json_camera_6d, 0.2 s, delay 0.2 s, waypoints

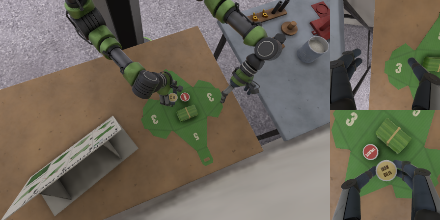R 34 -56 885, 33 41 85, -38 88 -28, 32, tips 0 -23 145, 12 25 147, -12 27 146. L 302 -63 854, 8 51 85, -92 36 -13, 104, tips 0 61 145, 12 -60 146, -12 -60 147. Base. Camera 1655, 2 -29 -96
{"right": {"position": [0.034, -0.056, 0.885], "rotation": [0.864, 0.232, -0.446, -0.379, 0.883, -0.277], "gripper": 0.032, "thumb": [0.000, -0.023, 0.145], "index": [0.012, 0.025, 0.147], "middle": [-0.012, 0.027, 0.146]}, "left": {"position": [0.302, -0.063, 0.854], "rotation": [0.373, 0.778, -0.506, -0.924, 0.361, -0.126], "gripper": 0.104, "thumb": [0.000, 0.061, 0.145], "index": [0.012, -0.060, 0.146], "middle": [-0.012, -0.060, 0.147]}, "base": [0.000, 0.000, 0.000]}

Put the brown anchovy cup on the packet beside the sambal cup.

{"right": {"position": [0.039, -0.049, 0.909], "rotation": [0.862, 0.239, -0.446, -0.386, 0.881, -0.273], "gripper": 0.017, "thumb": [0.000, -0.016, 0.143], "index": [0.012, 0.017, 0.145], "middle": [-0.012, 0.025, 0.145]}, "left": {"position": [0.302, -0.063, 0.854], "rotation": [0.373, 0.778, -0.506, -0.924, 0.361, -0.126], "gripper": 0.105, "thumb": [0.000, 0.062, 0.145], "index": [0.012, -0.060, 0.146], "middle": [-0.012, -0.060, 0.147]}, "base": [0.000, 0.000, 0.000]}
